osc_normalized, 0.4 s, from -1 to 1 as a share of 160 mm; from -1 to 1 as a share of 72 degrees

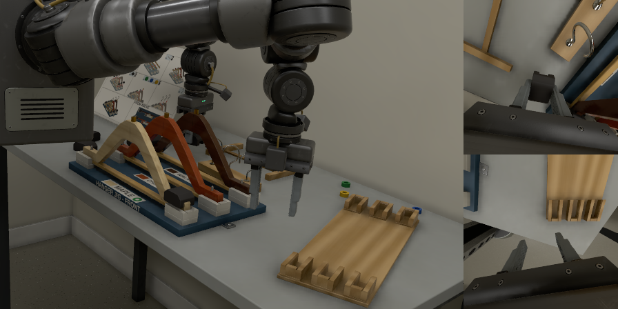R 401 -360 963, 0 0 -100, 74 -67 0, 58. L 531 273 889, 0 0 -100, -84 -54 -1, 37. Base. Camera -139 -1176 1359, 46 84 -30, 89 -45 9

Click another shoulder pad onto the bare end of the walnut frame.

[0.000, 0.000, 0.000, 0.000, 0.000, 0.000, -0.05, 0.072, -0.328, 0.392, 0.000, 0.003, -0.048, 1.00, 0.000, 0.000, 0.000]
